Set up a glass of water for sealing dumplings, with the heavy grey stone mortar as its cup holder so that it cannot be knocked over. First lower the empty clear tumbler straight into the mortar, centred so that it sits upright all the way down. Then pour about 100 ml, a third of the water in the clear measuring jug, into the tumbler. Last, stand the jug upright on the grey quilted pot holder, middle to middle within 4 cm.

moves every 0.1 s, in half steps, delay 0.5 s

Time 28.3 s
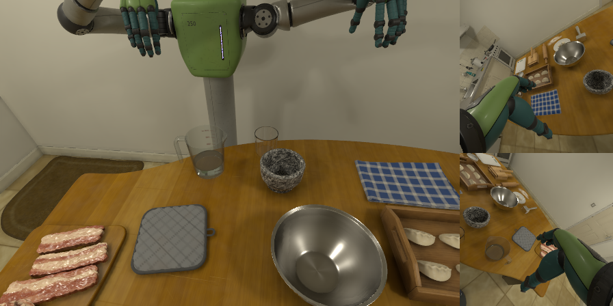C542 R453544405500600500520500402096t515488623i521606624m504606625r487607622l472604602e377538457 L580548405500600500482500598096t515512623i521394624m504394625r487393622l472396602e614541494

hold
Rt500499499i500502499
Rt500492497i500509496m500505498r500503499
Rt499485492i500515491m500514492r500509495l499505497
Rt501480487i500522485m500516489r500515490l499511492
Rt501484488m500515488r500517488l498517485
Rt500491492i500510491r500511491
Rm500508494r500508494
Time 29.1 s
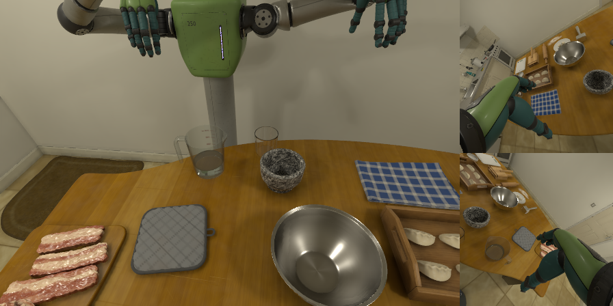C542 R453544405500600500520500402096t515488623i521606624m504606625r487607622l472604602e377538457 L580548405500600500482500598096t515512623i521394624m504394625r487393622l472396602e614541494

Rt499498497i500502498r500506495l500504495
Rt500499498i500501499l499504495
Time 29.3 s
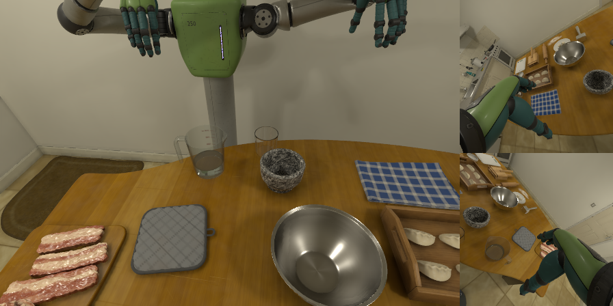C542 R453544405500600500520500402096t515477618i521616619m504615620r487613619l471607600e377538457 L580548405500600500482500598096t515512623i521394624m504394625r487393622l472396602e614541494

Rm500501499r500502498 L496506500
L488512501
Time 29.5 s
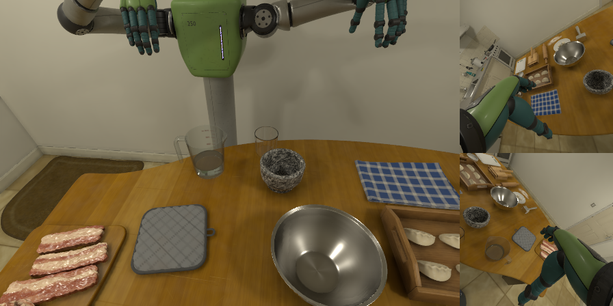C542 R453544405500600500520500402096t516467611i521627610m504624613r487624611l470618592e377538457 L580548405500600500482500598096t515512623i521394624m504394625r487393622l472396602e614541494

L475528501
L461544503
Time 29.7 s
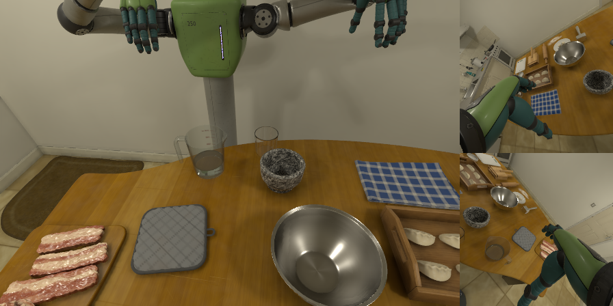C542 R453544405500600500520500402096t515465608i521629608m504630609r487629606l470621588e377538457 L580548405500600500482500598096t515512623i521394624m504394625r487393622l472396602e614541494

L449558504
L440570505
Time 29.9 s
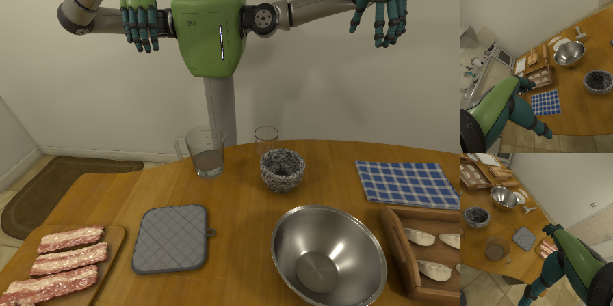C542 R453544405500600500520500402096t515464606i521630607m504630609r487631605l470622587e377538457 L580548405500600500481500598096t515512623i521394624m504394625r487393622l472396602e614541493

L437572503
L434576504
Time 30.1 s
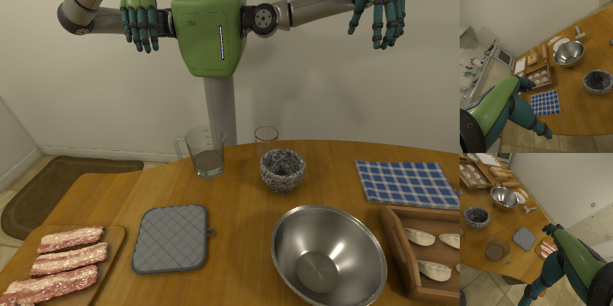C542 R453545405500600500520500402096t515464606i521630607m504631608r487631605l470623585e377538457 L579550405500600500481500598096t515512623i521394624m504394625r487393622l472396602e614542493

L435574506
L436574505
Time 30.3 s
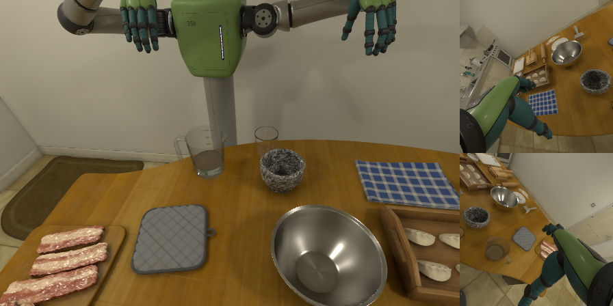C542 R453545405500600500520500402096t515464606i521630607m504631608r487631605l470624585e377538457 L574555405500600500481500598096t515512623i521394624m504394625r487393622l472396602e615545491

L436574505
L436572505
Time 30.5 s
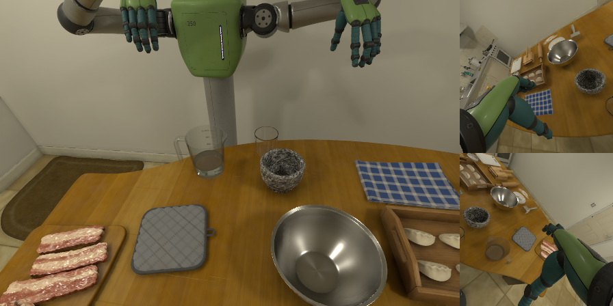C542 R453545405500600500520500402096t515464606i521630607m504631608r487631605l470624585e377538457 L565565406500600500481500598096t515512623i521394624m504394625r487393622l472396602e615547490

L434572504
L434574504
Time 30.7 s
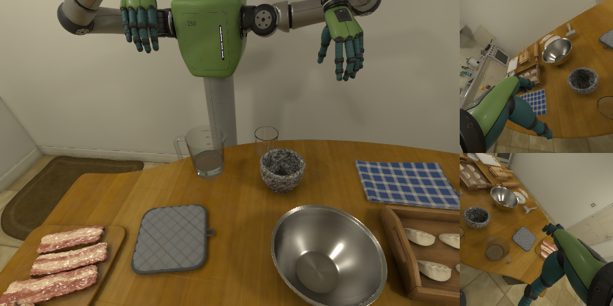C542 R453545405500600500520500402096t515464606i521630607m504631608r487631605l470624585e377538457 L560571406500600500481500598096t515512623i521394624m504394625r487393622l472396602e614544489

L434574504
L434572504
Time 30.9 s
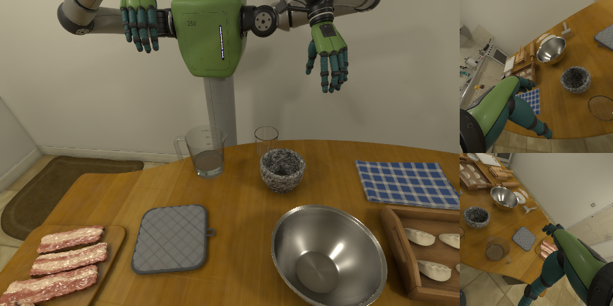C542 R453544405500600500520500402096t515464606i521630607m504631608r487631605l470624585e377538457 L553579407501600500481500598096t515512623i521394624m504394625r487393622l472396602e612538487

L436568505
L443560504
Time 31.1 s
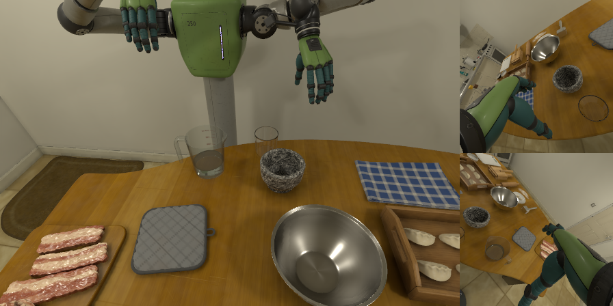C542 R453544405500600500520500402096t515464606i521630607m504631608r487631605l470624585e377538457 L546587407501600500481500598096t515512623i521394624m504394625r487393622l472396602e609531483

L459544502
L472530502
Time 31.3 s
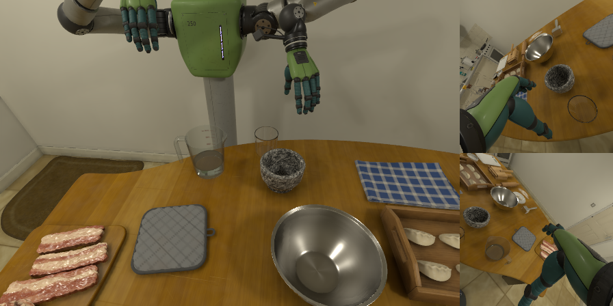C542 R453544405500600500520500402096t515464606i521630607m504631608r487631605l470624585e377538457 L539596408501600500481500598096t515512623i521394624m504394625r487393622l472396602e603525475

L486516502
hold
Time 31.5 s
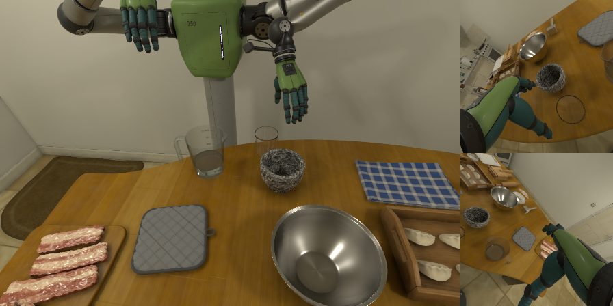C542 R453544405500600500520500402096t515464606i521630607m504631608r487631605l470624585e377538457 L531604408500600500481500598096t515512623i521394624m504394625r487393622l472396602e596521466

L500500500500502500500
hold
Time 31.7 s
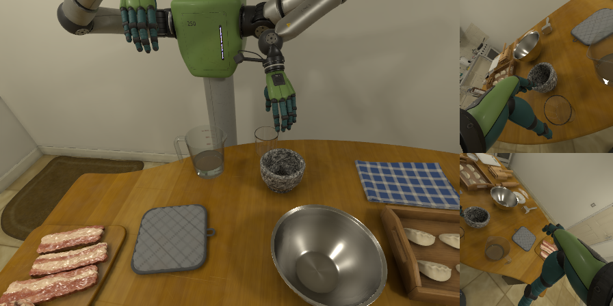C542 R453545405500600500520500402096t515464606i521630607m504631608r487631605l470624585e377538457 L525610409500600500481500598096t515512623i521394624m504394625r487393622l472396602e591520459

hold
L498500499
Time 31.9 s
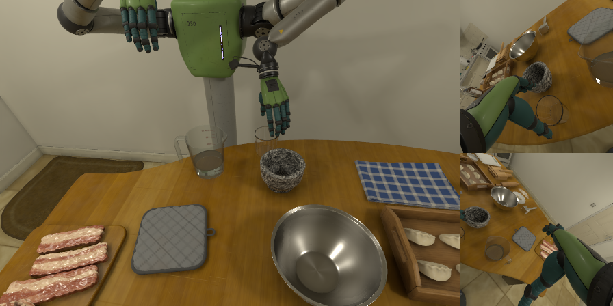C542 R453544405500600500520500402096t515464606i521630607m504631608r487631605l470624585e377538457 L523612409500600500481500598096t515512623i521394624m504394625r487393622l472396602e589520456

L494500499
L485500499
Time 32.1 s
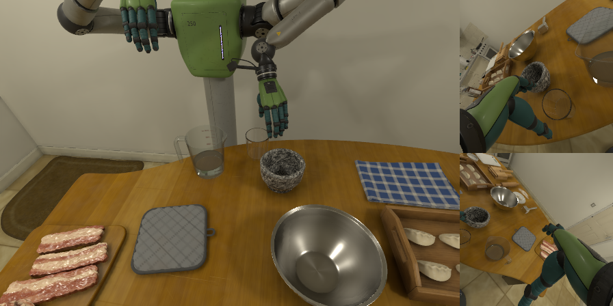C542 R453544405500600500520500402096t515464606i521630607m504631608r487631605l470624585e377538457 L523613409500600500482500598096t515512623i521394624m504394625r487393622l472396602e589520456

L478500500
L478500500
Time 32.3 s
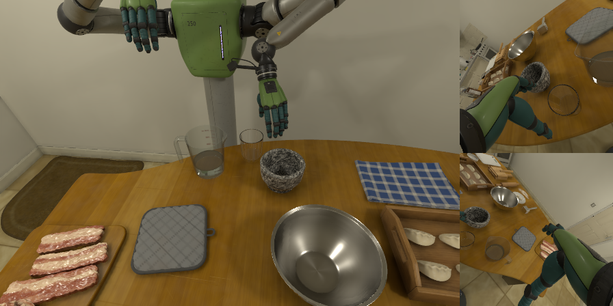C542 R453544405500600500520500402096t515464606i521630607m504631608r487631605l470624585e377538457 L523612409500600500482500598096t515512623i521394624m504394625r487393622l472396602e589520456

L482500500
hold
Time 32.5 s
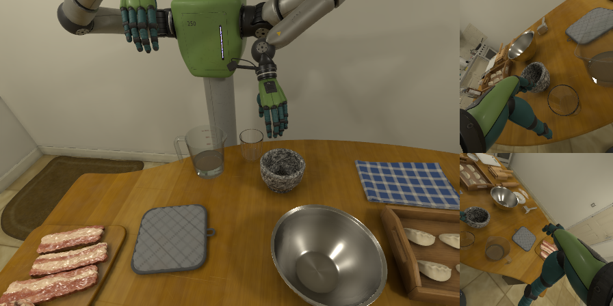C542 R453544405500600500520500402096t515464606i521630607m504631608r487631605l470624585e377538457 L522612409500600500482500598096t515512623i521394624m504394625r487393622l472396602e588520456

hold
hold
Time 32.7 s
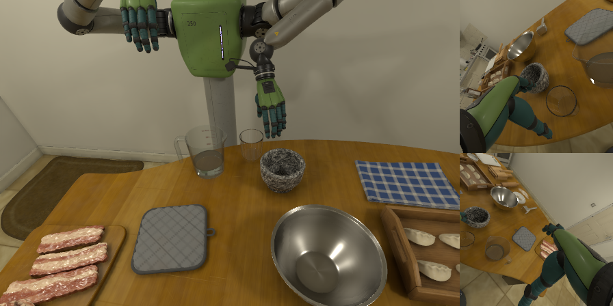C542 R453545405500600500520500402096t515464606i521630607m504631608r487631605l470624585e377538457 L520612409500600500482500598096t515512623i521394624m504394625r487393622l472396602e586519454

L494502499
L486504498
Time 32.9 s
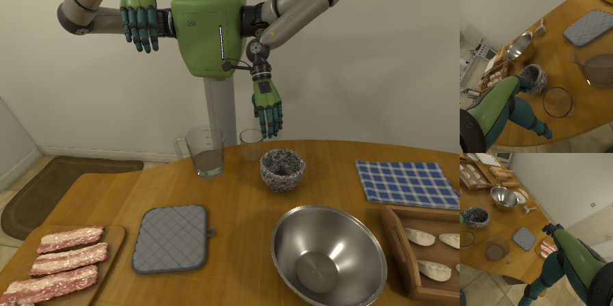C542 R453545405500600500520500402096t515464606i521630607m504631608r487631605l470624585e377538457 L518612409500600500482500598096t515512623i521394624m504394625r487393622l472396602e584518452

L476506495498500499500
L468510493
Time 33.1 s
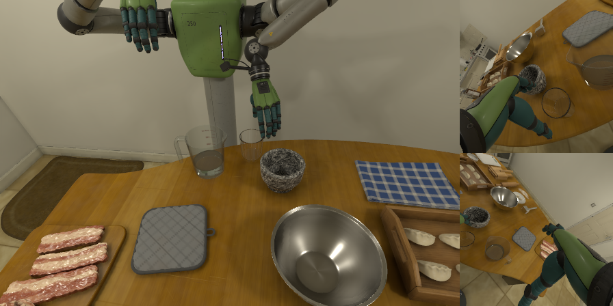C542 R453544405500600500520500402096t515464606i521630607m504631608r487631605l470624585e377538457 L518612409500600500482500598096t515512623i521394624m504394625r487393622l472396602e583518452

L468522493
L474536494
L486540498
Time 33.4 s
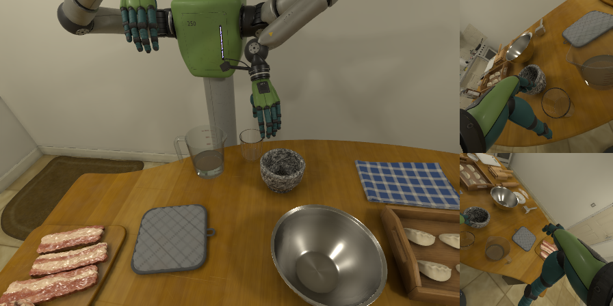C542 R453544405500600500520500402096t515464606i521630607m504631608r487631605l470624585e377538457 L517613409500600500482500598096t515512623i521394624m504394625r487393622l472396602e582518451

L496538500
L500528500
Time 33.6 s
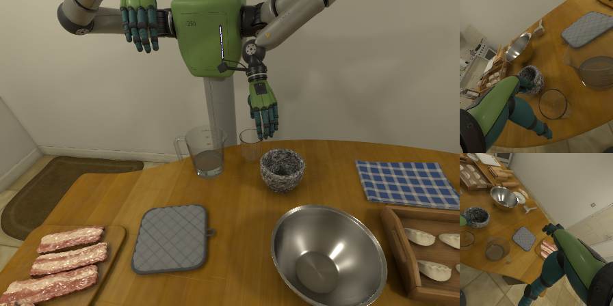C542 R453544405500600500520500402096t515464606i521630607m504631608r487631605l470624585e377538457 L514614408500600500482500598096t515512623i521394624m504394625r487393622l472396602e578517448

L500518500
L500508500
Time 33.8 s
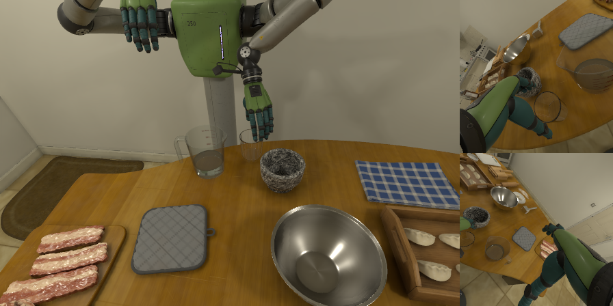C542 R453545405500600500520500402096t515464606i521630607m504631608r487631605l470624585e377538457 L510616408501600500482500598096t515512623i521394624m504394625r487393622l472396602e573519444

hold
hold
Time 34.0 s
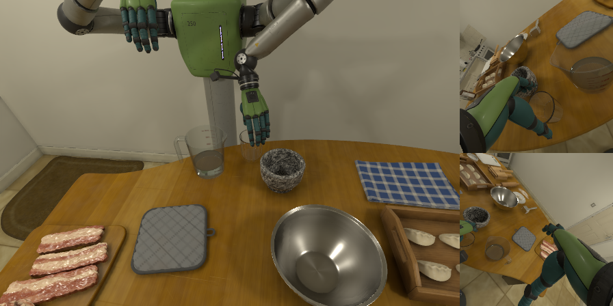C542 R453544405500600500520500402096t515464606i521630607m504631608r487631605l470624585e377538457 L509622408500600500482500598096t515512623i521394624m504394625r487393622l472396602e572521441

Lt500498501i500502501m500503500r500503500l500502501
Lt500496501i500505501m500505500r500505500l500503502
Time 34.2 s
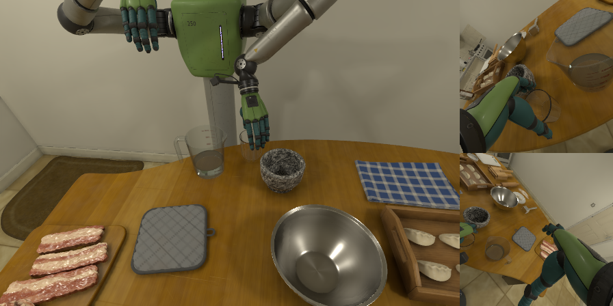C542 R453545405500600500520500402096t515464606i521630607m504631608r487631605l470624585e377538457 L509624407500600500482500598096t515512623i521394624m504394625r487393622l472396602e571523440

Lt500496501m500505500r500505500
Lt500494501i500506500m500505500r500505500
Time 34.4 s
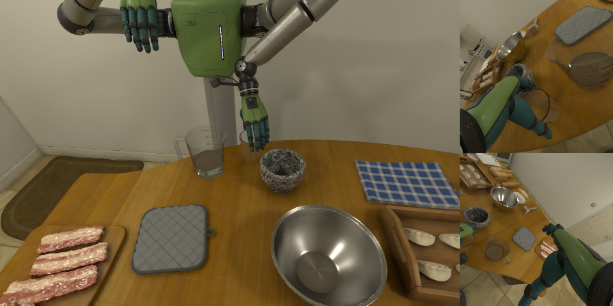C542 R453544405500600500520500402096t515464606i521630607m504631608r487631605l470624585e377538457 L509624407500600500482500598096t515512623i521394624m504394625r487393622l472396602e571523440

Lt500494500i500505500m500505500r500505500l500503502
Lt500495500i500505500m500505500r500505500l500504502
Lt500496500i500505500m500505500r500505500
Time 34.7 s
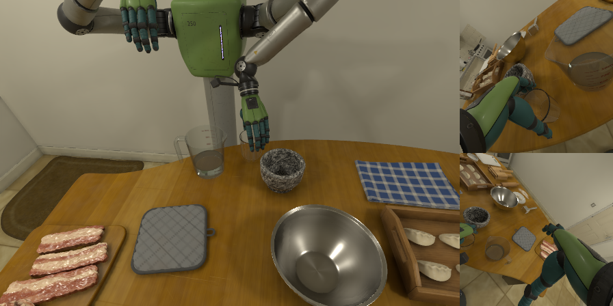C542 R453544405500600500520500402096t515464606i521630607m504631608r487631605l470624585e377538457 L509624407500600500482500598096t515510624i521397625m504397625r488396622l472397603e571523440

Lt500495500i500505500m500505500r500505500
Lt500495500i500505500m500505500r500505500l501502501
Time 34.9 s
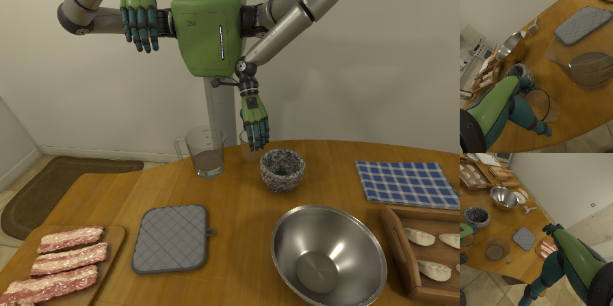C542 R453545405500600500520500402096t515464606i521630607m504631608r487631605l470624585e377538457 L509624407500600500482500598092t515507624i521401625m504399625r488399622l472399604e571523440

Lt500495500i500505500m500505500r500505500
Lt500495500i500501500m500501500r500505500l500502501
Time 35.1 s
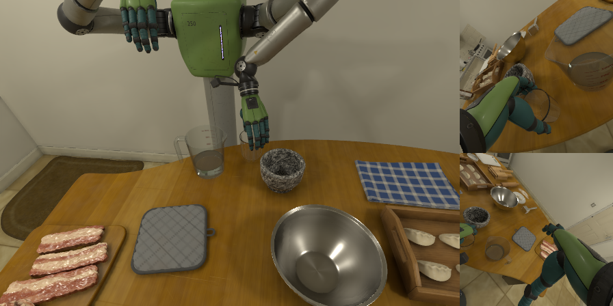C542 R453545405500600500520500402096t515464606i521630607m504631608r487631605l470624585e377538457 L509624407500600500482500598084t515503624i521404625m504403625r488403622l472401605e571523440

Lt500496500i500502500m500501500r500505500l500505502
Lt500488500i500507500m500503500l500508503
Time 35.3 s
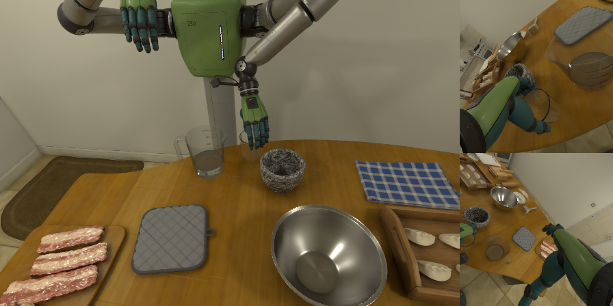C542 R453545405500600500520500402096t515464606i521630607m504631608r487631605l470624585e377538457 L509624407500600500482500598079t515500624i521408625m504406625r488406622l472402606e571523440

Lt500480500i500512501m500506500
Lt500478499i500513500m500507499
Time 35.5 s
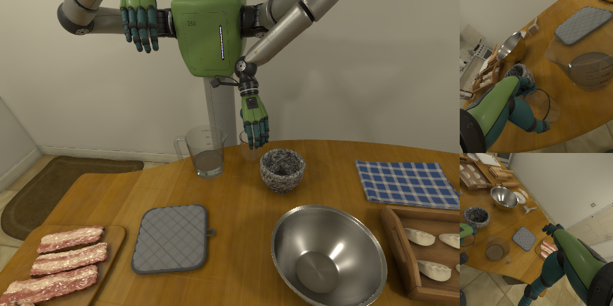C542 R453545405500600500520500402096t515464606i521630607m504631608r487631605l470624585e377538457 L509624407500600500482501598074t515498624i521409625m504408625r488409622l472403606e571523440

Lt500477499i499514500m500508500r500503500l500502500
Ll500502500
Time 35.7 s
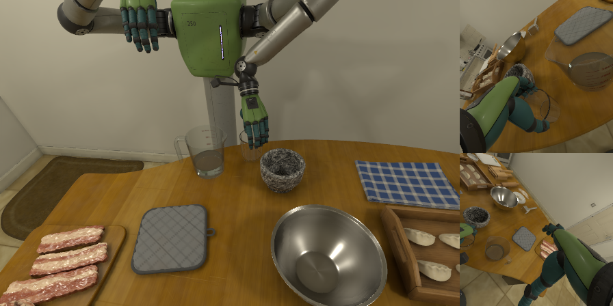C542 R453545405500600500520500402096t515464606i521630607m504631608r487631605l470624585e377538457 L509624407500600500482500598073t516497624i521409625m504408625r488412621l472405607e571523440

Lr500504500
Lt501478498m500508499
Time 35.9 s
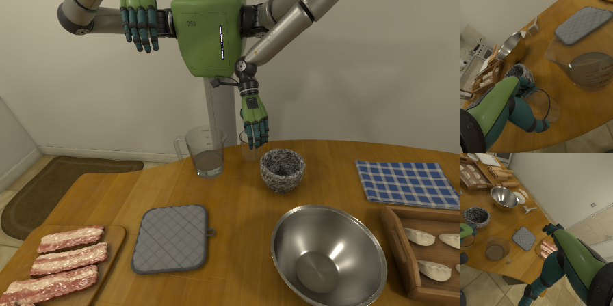C542 R453545405500600500520500402096t515464606i521630607m504631608r487631605l470624585e377538457 L509624407500600500482500598071t516495624i521410625m504408625r488413622l472411609e571523440

L500498500
L500490500
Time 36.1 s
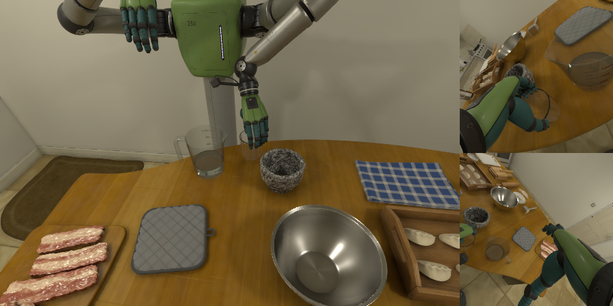C542 R453545405500600500520500402096t515464606i521630607m504631608r487631605l470624585e377538457 L509624407500600500482500598070t515495625i521411625m504409625r488413622l472412610e571523440

L500476500
L500454500e531494524
L500434500e540492532
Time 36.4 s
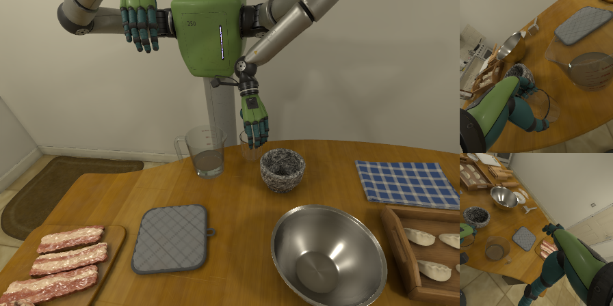C542 R453545405500600500520500402096t515464606i521630607m504631608r487631605l470624585e377538457 L509624407500600500482500598070t515495625i521411625m504409626r487414622l472414610e571523440

L500414500e533474542
L499406497502500501500
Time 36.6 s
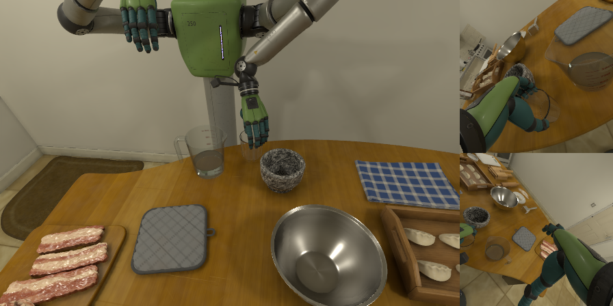C542 R453545405500600500520500402096t515464606i521630607m504631608r487631605l470624585e377538457 L509624407500600500482500598070t516495624i521411625m504409625r487414622l472414610e571522440

L505404489
L516414476
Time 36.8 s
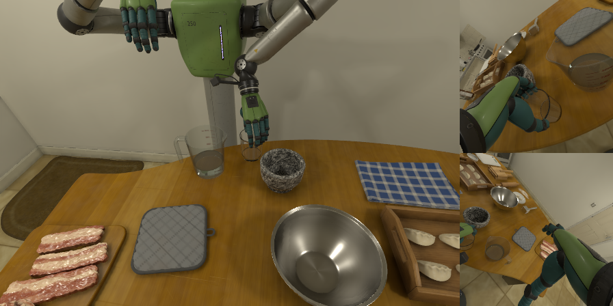C542 R453545405500600500520500402096t515464606i521630607m504631608r487631605l470624585e377538457 L509621407500600500482500598070t516495624i521411625m504409625r487414622l472414610e574522442

L531436455
L543464434
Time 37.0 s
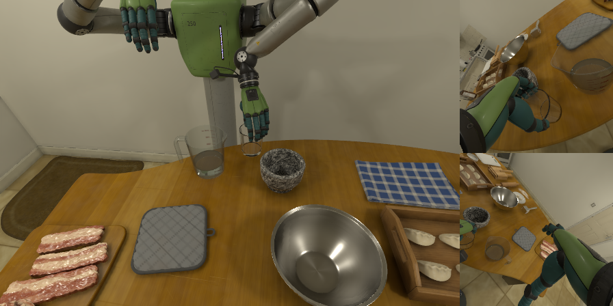C542 R453545405500600500520500402096t515464606i521630607m504631608r487631605l470624585e377538457 L509613407500600500482501598070t516495624i521411625m504409625r487414622l472414610e578519447

L551490422
L554502420t499477499
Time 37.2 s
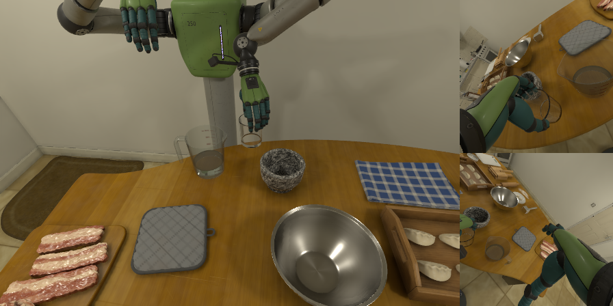C542 R452544405500600500520500402096t515464606i521630607m504631608r487631605l470624585e377538457 L510600407500600500482500598070t516495624i521411625m504409625r487414622l472414610e580515452

L554506420
L553508421
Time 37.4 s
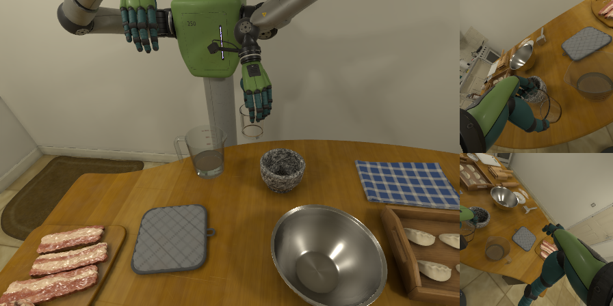C542 R453544405500600500520500402096t515464606i521630607m504631608r487631605l470624585e377538457 L513593402500600500482500598070t516495624i521411625m504409625r487414622l472414610e584514456

L544516432
L534524448
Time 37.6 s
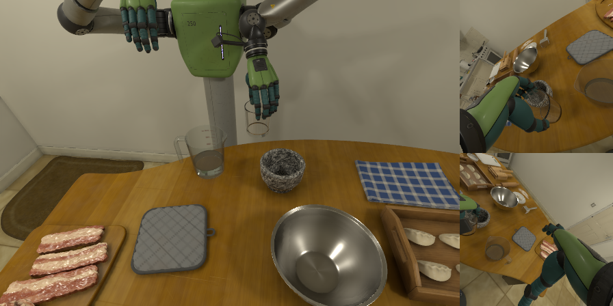C542 R453545405500600500520500402096t515464606i521630607m504631608r487631605l470624585e377538457 L516591396500600501482499598070t516495624i521411625m504409625r487414622l472414610e586516457

L519526474
L506522492
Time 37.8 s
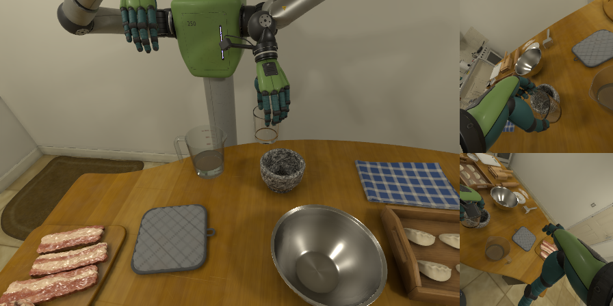C542 R453545405500600500520500402096t515464606i521630607m504631608r487631605l470624585e377538457 L522592387500600501482499598070t516495624i521411625m504409625r487414622l472414610e587518456

L500512500
hold
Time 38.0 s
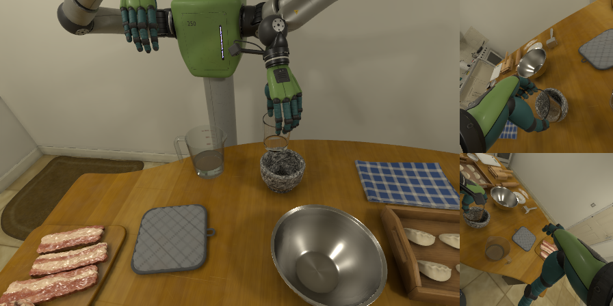C542 R453545405500600500520500402096t515464606i521630607m504631608r487631605l470624585e377538457 L528593379500600501482499598070t515495625i521411625m504409625r487414622l472414610e588521455

hold
hold
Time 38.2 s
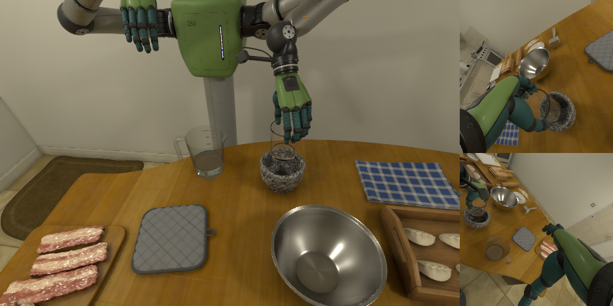C542 R453545405500600500520500402096t515464606i521630607m504631608r487631605l470624585e377538457 L531596374500600501482499598070t515495625i521411625m504409625r487414622l472414610e587522454

L497504501
L496512500
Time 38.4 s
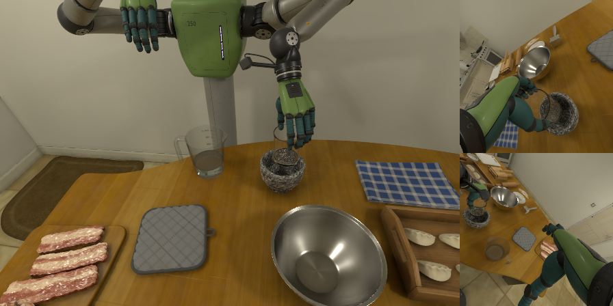C542 R453545405500600500520500402096t515464606i521630607m504631608r487631605l470624585e377538457 L531598374500600501482499598070t515495625i521411625m504409625r487414622l472414610e587523453

L493524501498498499500
L490534502
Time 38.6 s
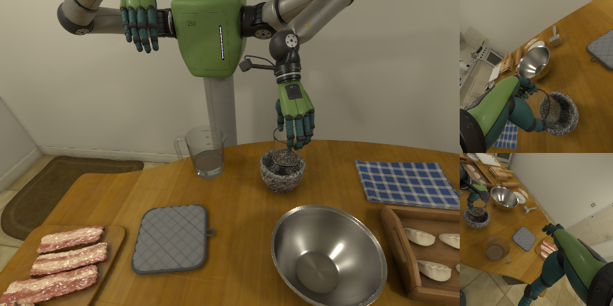C542 R453545405500600500520500402096t515464606i521630607m504631608r487631605l470624585e377538457 L531599374500600500482499598070t515495625i521411625m504409625r487414622l472414610e587523453

L492542503
L496544500
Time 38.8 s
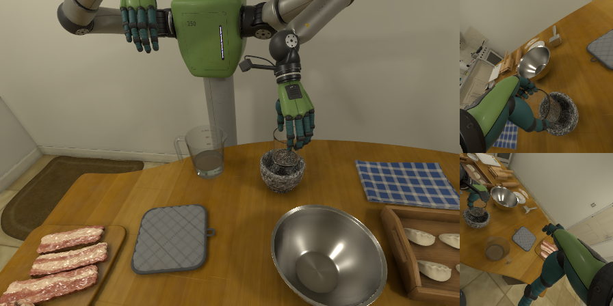C542 R453545405500600500520500402096t515464606i521630607m504631608r487631605l470624585e377538457 L531599374500600500482500598070t515495625i521411625m504409625r487414622l472414610e587523453

L500540500
L500534500
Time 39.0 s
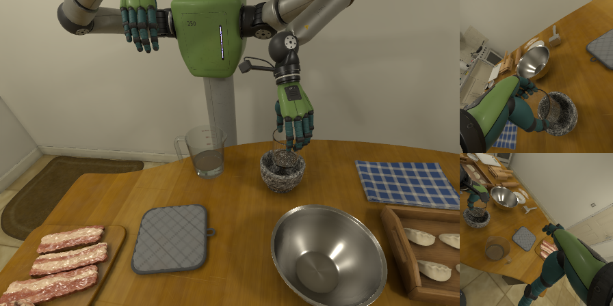C542 R453545405500600500520500402096t515464606i521630607m504631608r487631605l470624585e377538457 L530602374500600500481500598070t515495625i521411625m504409625r487414622l472414610e587523452

L499530502
L499526502
